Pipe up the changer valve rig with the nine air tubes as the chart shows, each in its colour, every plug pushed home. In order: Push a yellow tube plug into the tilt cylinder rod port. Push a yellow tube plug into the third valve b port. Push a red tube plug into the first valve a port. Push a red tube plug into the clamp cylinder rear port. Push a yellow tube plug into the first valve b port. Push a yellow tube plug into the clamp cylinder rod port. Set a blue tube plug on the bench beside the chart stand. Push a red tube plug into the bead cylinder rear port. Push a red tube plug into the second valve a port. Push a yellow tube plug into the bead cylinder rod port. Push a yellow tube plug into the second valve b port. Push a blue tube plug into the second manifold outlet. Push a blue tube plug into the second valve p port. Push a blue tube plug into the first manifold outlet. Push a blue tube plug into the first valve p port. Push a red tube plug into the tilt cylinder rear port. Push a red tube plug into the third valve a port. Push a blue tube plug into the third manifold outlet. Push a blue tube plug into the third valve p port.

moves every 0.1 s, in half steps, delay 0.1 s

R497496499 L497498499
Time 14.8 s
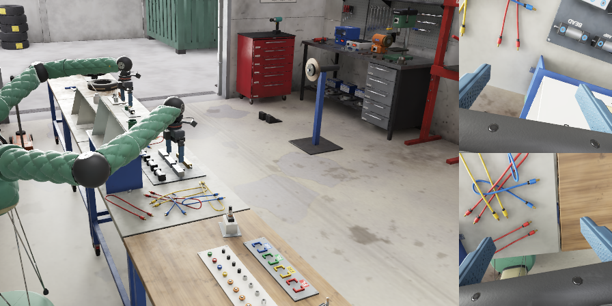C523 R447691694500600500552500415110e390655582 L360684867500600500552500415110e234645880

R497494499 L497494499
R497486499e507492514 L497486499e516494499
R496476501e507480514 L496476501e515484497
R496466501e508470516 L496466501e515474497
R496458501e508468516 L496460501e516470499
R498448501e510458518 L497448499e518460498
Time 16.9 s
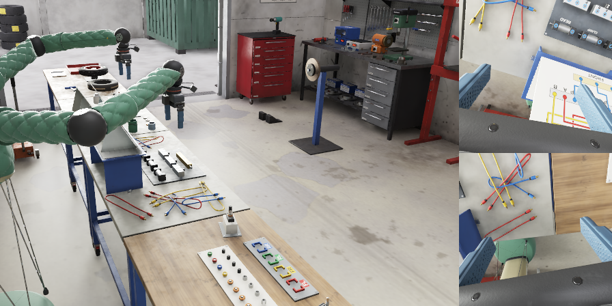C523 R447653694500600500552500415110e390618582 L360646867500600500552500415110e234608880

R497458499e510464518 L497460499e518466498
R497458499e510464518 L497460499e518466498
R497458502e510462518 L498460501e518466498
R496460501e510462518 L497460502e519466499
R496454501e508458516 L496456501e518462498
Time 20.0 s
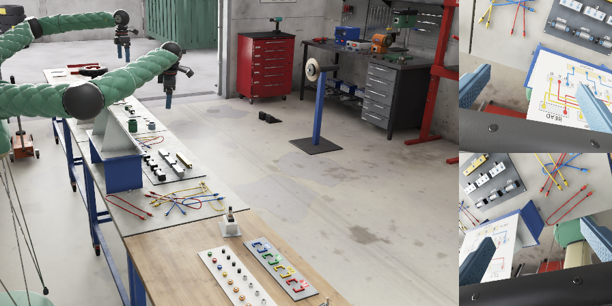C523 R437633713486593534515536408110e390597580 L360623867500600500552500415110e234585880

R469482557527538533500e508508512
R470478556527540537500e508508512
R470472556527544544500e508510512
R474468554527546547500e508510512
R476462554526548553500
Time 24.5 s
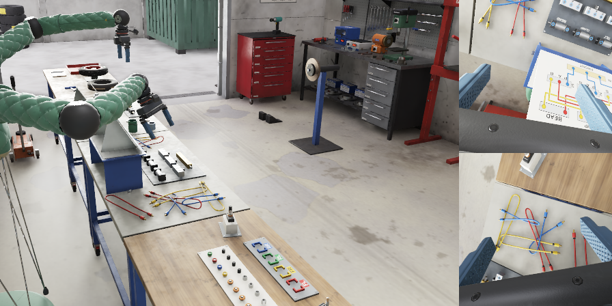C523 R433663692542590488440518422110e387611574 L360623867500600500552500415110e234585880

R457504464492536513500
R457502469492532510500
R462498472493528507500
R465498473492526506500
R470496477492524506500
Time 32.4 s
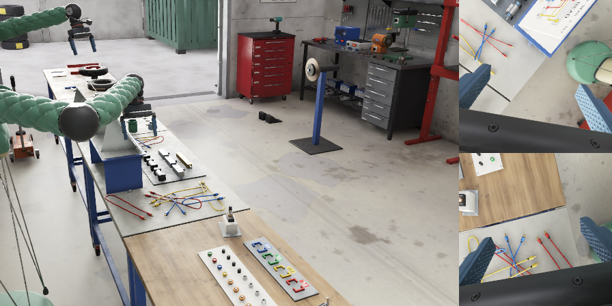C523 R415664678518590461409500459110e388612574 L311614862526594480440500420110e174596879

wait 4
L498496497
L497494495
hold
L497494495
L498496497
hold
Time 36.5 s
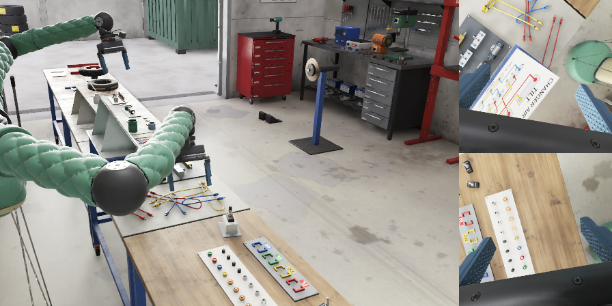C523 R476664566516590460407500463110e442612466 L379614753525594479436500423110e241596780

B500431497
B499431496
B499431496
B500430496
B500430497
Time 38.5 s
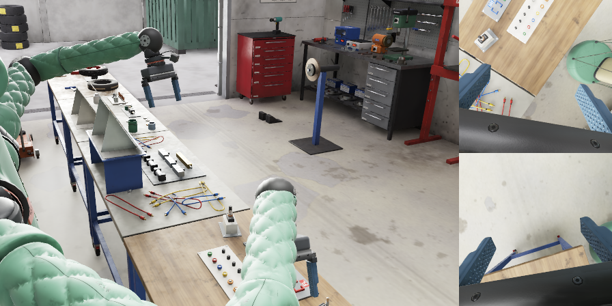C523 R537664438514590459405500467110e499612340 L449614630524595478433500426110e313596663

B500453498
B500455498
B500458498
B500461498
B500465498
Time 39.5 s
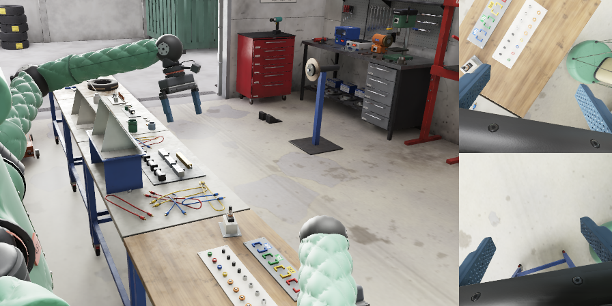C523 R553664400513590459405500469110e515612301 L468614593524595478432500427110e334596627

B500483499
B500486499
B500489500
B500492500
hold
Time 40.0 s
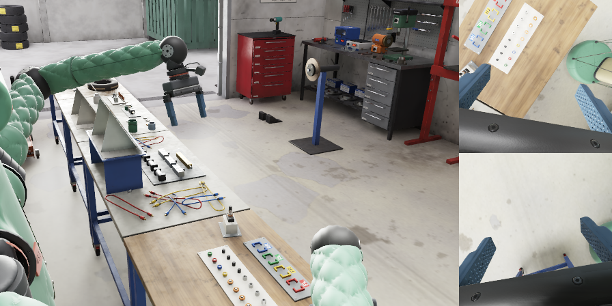C523 R557664393513590459405500469110e518612293 L472614586524595478431500427110e338596619

B500498500
B500498502
B500495504
B500491507
B500488509
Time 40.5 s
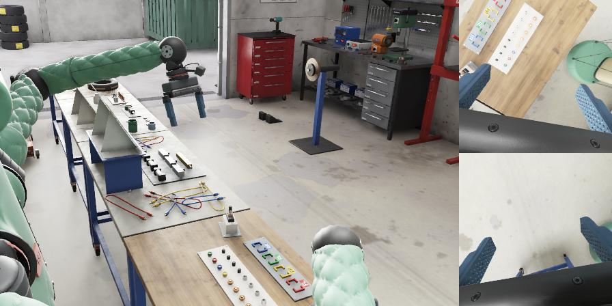C523 R557663393514590459405500468110e519612292 L471614586524594478432500427110e338596617

R502500492500500500500 L501494490501500502500 B500485511
B500481513
B500478516
B501476518
B501472520
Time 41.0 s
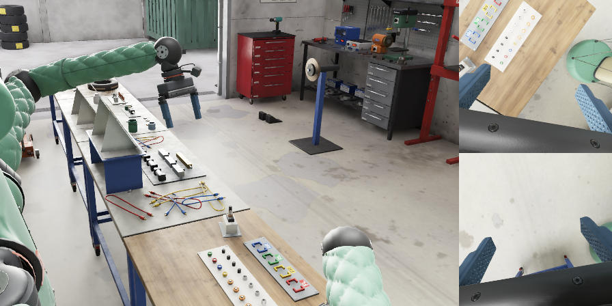C523 R563664393516590459407500464110e528612291 L468614581524595479435500424110e334595608

B501469522
B500466525
B501463527
B501461528
B501458531
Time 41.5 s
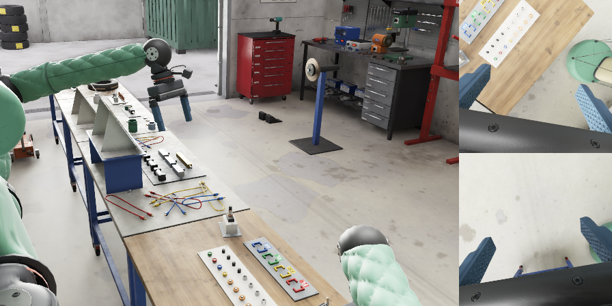C523 R573664395519590461410500456110e547612290 L462614574526595481442500418110e326595590

B501455533
L499498498 B501452534
B502452535
B502448538
B502446539
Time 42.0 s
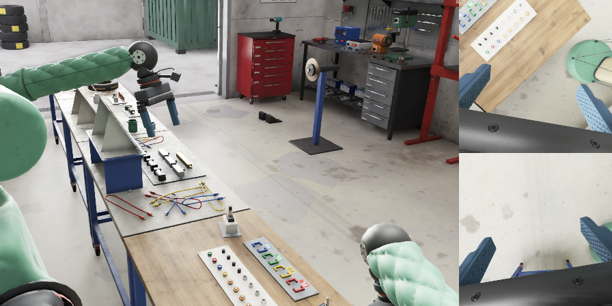C523 R588664399524590464417500444110e578612292 L454614562529595485454500411110e317595557

B502444540
B502442543
B502441543
B502440544
B503436546
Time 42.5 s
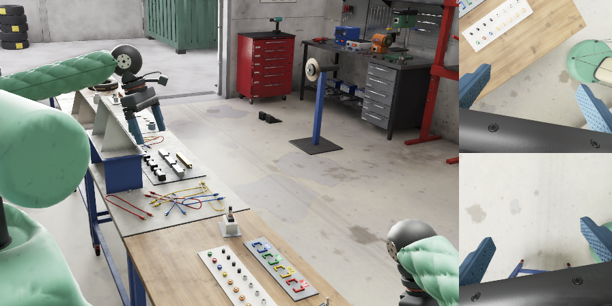C523 R604664406529590468426500433110e610612299 L447614547530595490468500405110e312596522

B503435547
B503434548
B503435548
B503434548
B503433549
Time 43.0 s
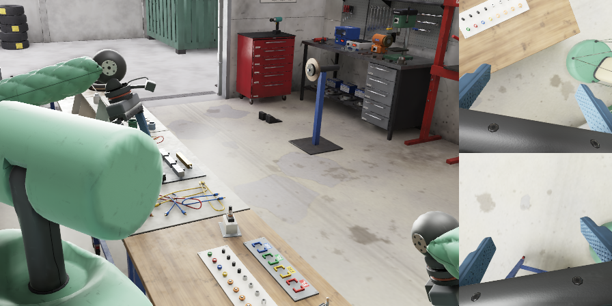C523 R619664416534590473437500422110e639612310 L443614531532595494483500402110e313595489

B503431550
B503432550
B503430551
B503430551
R501498497 B503429551
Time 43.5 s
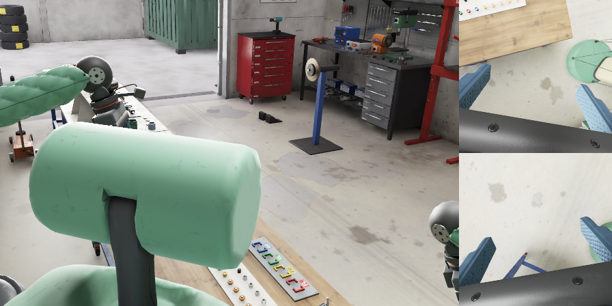C523 R634664430538590479452500412110e672612329 L440614512532595500500500400110e319596448

B503431550
B503431550
B503430551
B503432550
B503432550
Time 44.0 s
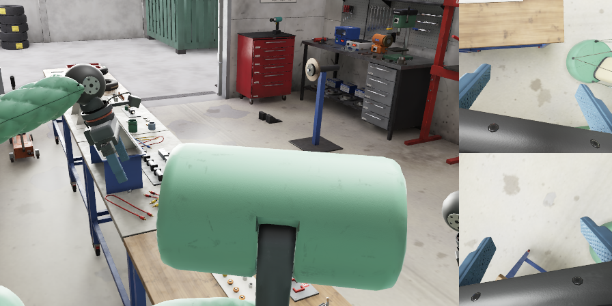C523 R647664446541590486469500405110e703612354 L441614492532595506518500402110e334595407

B503432549
B503434548
B503435547
B503436547
B503439544
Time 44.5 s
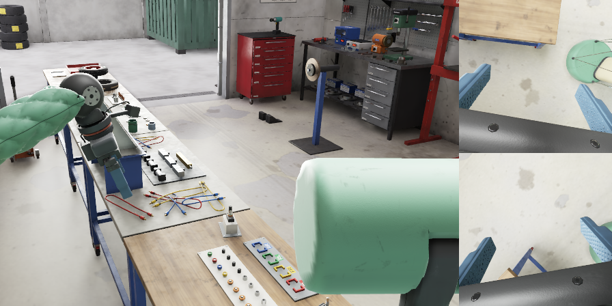C523 R657664466543590494487500401110e731612389 L446614472530595512537500407110e360595365

B502441544
B502441543
B502444541
B502446539
B502447539
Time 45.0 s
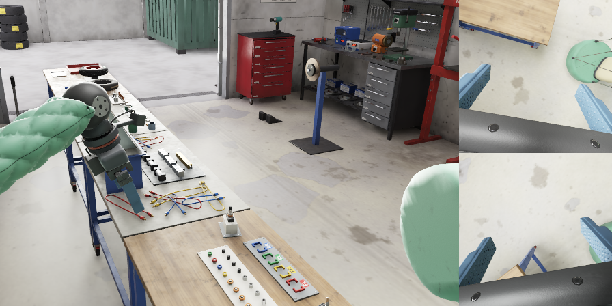C523 R662664481543590500501500400110e744612412 L452614458528595516549500413110e378596343

B502449537
B502452535
B501454533
B501457531
B501459530
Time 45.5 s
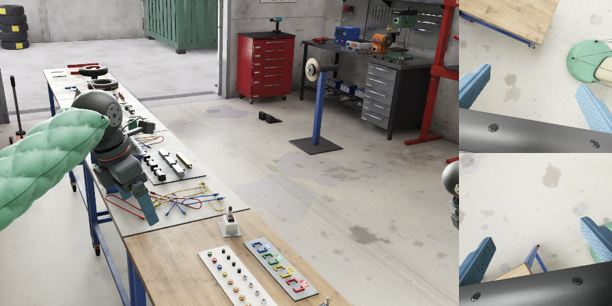C523 R664664496543590506514500401110e755612438 L459614447526595519560500420110e401596323

B501463527
B501465526
B501469523
B501471521
B500474518
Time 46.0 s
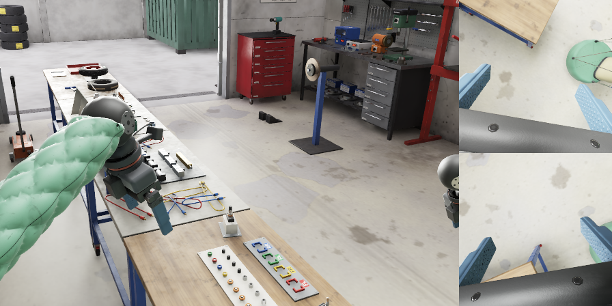C523 R665664507542590510523500403110e761612458 L465614439524595521567500426110e420596309

B500477517
B500481514
B500483512
B500486510
B500490508
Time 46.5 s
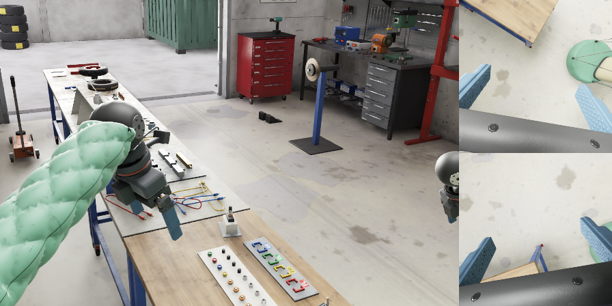C523 R665664513542590512528500404110e764612470 L469614434523595523571500429110e431596302

B500494505
B500497502
hold
hold
hold
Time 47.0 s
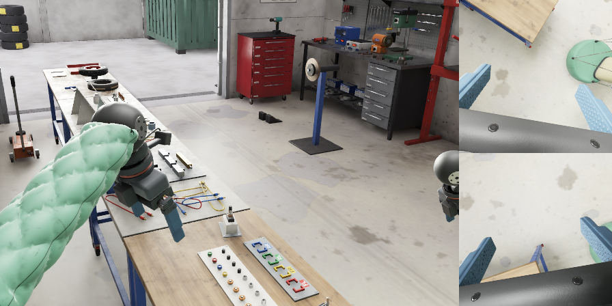C523 R665664514542590513529500404110e764612474 L470614433522595523571500430110e435596300

hold
hold
hold
B500499501
B500497502
B500494504
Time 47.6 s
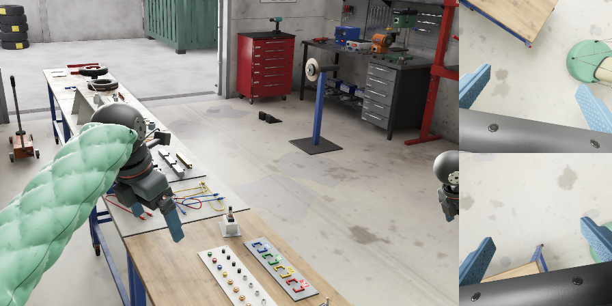C523 R664664514542590513529500404110e764612474 L470614433523595523572500430110e435596300

B500491506
B500488509
B500484511
B500481513
B500478515
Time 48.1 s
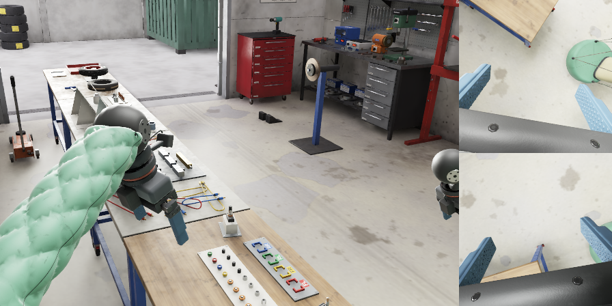C523 R664664517541590514532500405110e765612479 L472614431522595524574500432110e440595297

B501475518
B501472520
B501469522
B500467523
B501463526
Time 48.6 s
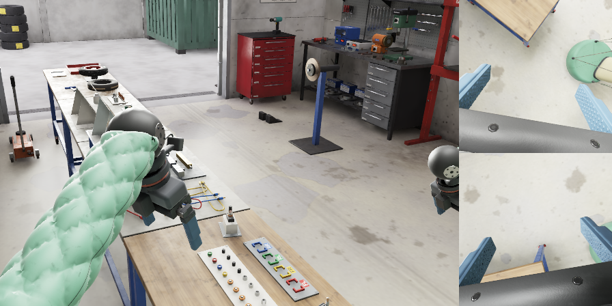C523 R664664526540590517538500408110e767612494 L478614426520595525578500437110e454595291

B501461528
B501459529
B501455532
B501453534
B501452534
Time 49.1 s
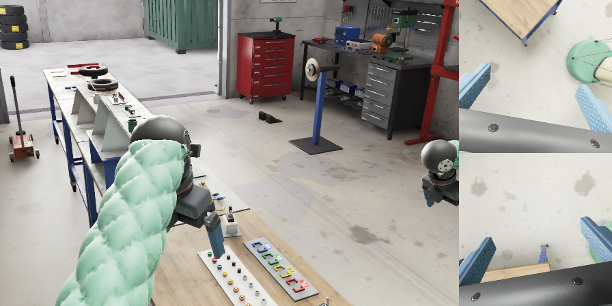C523 R661664539538590521549500413110e767612521 L489614418517595527585500447110e483595281

B502449535
B502446538
B502445539
B502442541
B502440543
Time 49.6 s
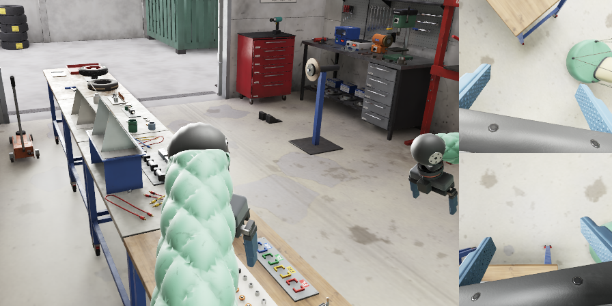C523 R657664553535590526559500419110e765612545 L500614412514595529591500458110e508595276

B502440543
B502437544
B503437545
B503435546
B503433548
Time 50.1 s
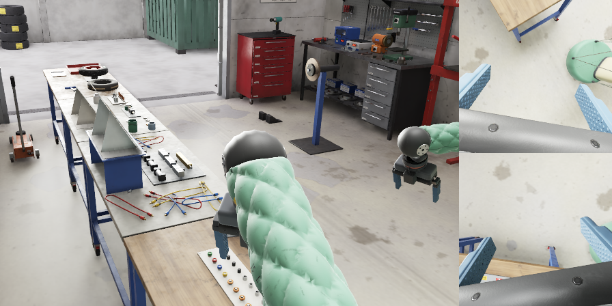C523 R649664571530590531572500431110e755612585 L519614405508595531597500474110e553595273

B503432548
B503432548
B503430549
B503432549
B503429551
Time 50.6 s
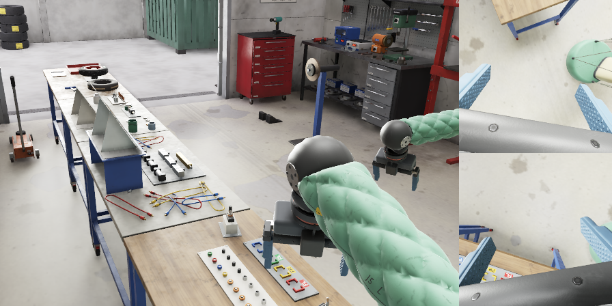C523 R639664587525590536582500443110e743612613 L536614403503595532599500489110e586595276

B503431549
B503429550
B503430550
B503430550
B503430550
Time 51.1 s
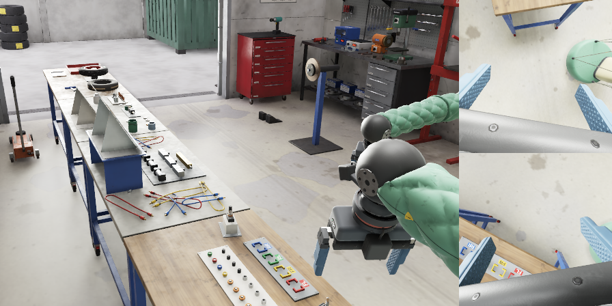C523 R624664602518590540591500459110e722612647 L556614402498595532600500507110e628595287

B503431549
B503431549
B503432548
B503432547
B503432548
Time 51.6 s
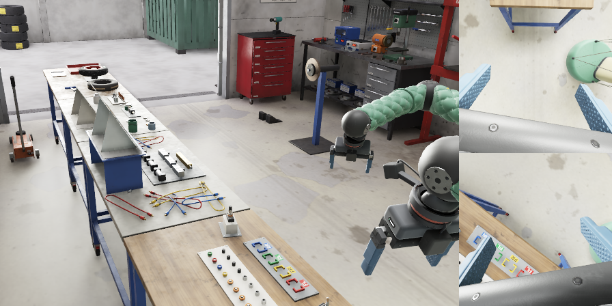C523 R607664614511590542597500475110e696612675 L575614406492595531597500525110e666595304

B503435546
B502437545
B502438544
B502438544
B502441542
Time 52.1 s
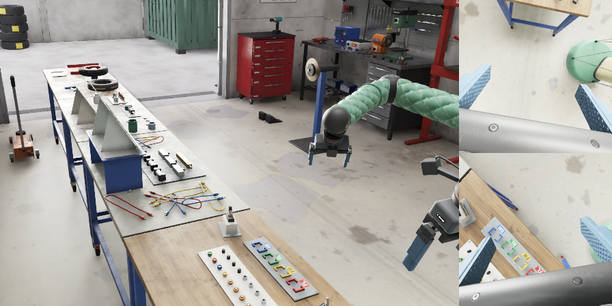C523 R590664622504590543600500491110e667612698 L592614412487595529592500540110e699596327

B502443541
B502445539
B502447537
B502449536
B502451535
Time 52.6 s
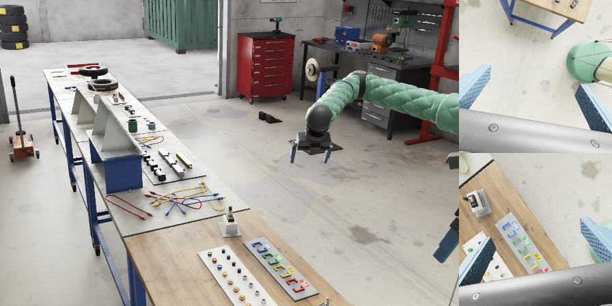C523 R574664628498590543600500505110e639612713 L606614420483595527585500553110e724595351

B501453533
B501456531
B501459530
B501461528
B501464526
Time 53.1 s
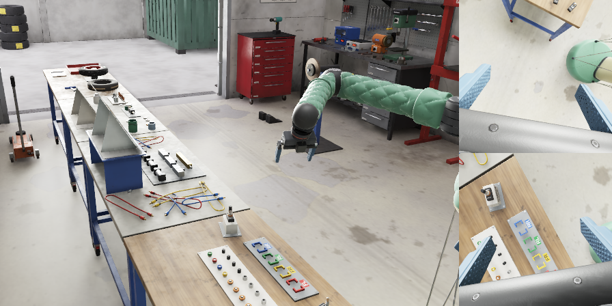C523 R559664630492590543598500518110e610612724 L617614428480595525578500563110e745596377

B501466524
B501469521
B501471520
B500475518
B500478516
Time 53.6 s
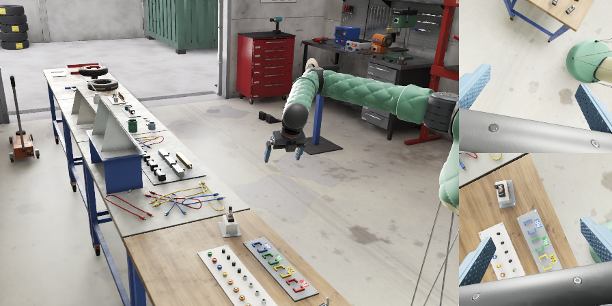C523 R551664631489590542597500525110e597612728 L623614433478595523573500568110e753596390

B500481514
B500484512
B500486509
B500490506
B500494505
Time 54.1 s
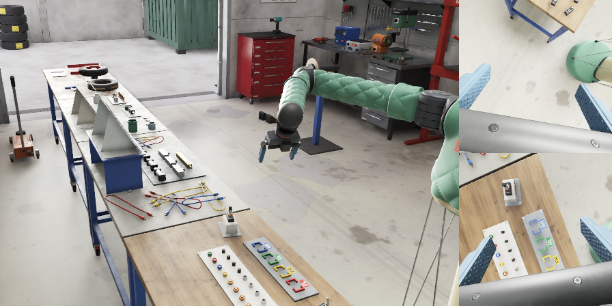C523 R546664631487590542596500529110e587612730 L626614436477595523570500571110e759596400

B500497503
B500498501
B500497500
B500495500
B500492500
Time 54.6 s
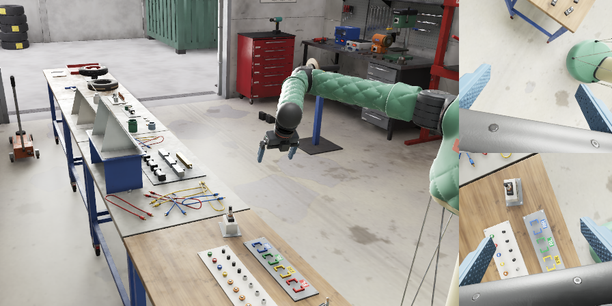C523 R545663631487590542595500530110e584612731 L627614437477595523570500572110e760596402

B500489500
B500486500
B500483500
B500480500
B500477500
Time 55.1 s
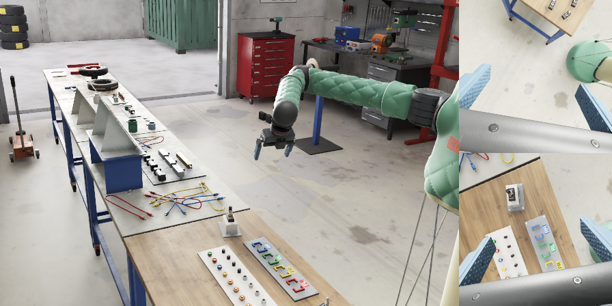C523 R541664638487590542595500530110e581612738 L623614444477595522570500572110e756595410

B500474500
B500472500
B500470499
B500466499
B500464500
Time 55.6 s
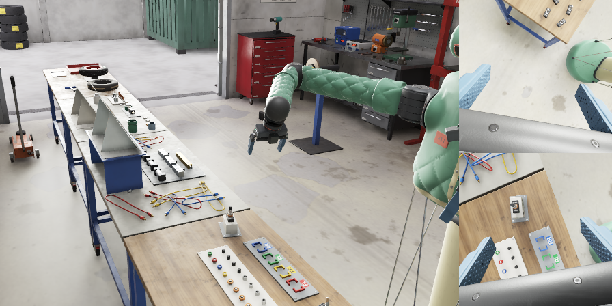C523 R536664652487590542596500530110e575612752 L617614457477595523570500572110e750595423

B500461500
B500459500
B500456500
B500455500
B500452500
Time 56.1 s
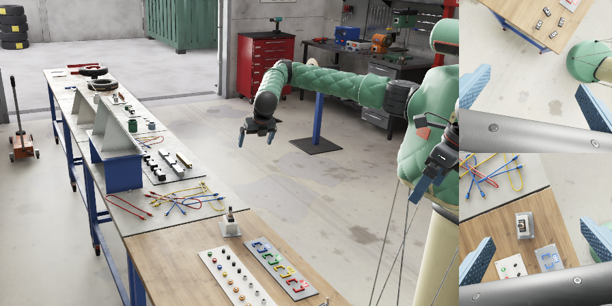C523 R528664669487590542596500530110e568612767 L609614475477595522570500572110e743595438

B500450500
B500448500
B500447499
B500444499
B500443500
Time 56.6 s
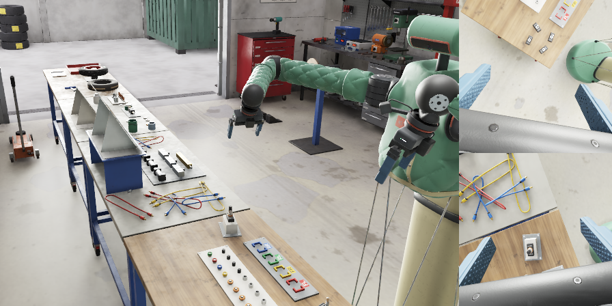C523 R517664693487590542596500529110e558612791 L598614499477595523570500572110e732596462

B500441500
B500439500
B500438500
B500436500
B500435499
